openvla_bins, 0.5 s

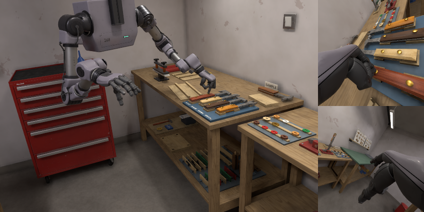R -120 -35 1024, 56 83 3, 60 -38 -71, 96, tips 15 -12 123, 26 105 124, 5 106 125, -16 106 122, -40 102 103. L 317 -91 1651, 9 93 36, -92 -6 39, 0, tips 21 -43 81, 20 -45 124, 5 -44 75, -11 -40 67, -27 -38 59. Base. Camera 606, -8 -93 -36

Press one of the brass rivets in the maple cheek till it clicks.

128 128 128 128 128 128 255 128 128 128 128 128 128 128 128 128 128 128 128 128 128 128 149 140 77 128 128 128 0 128 128 128 128 132 127 128 128 128 128 128 128 128 128 128 128 128 128
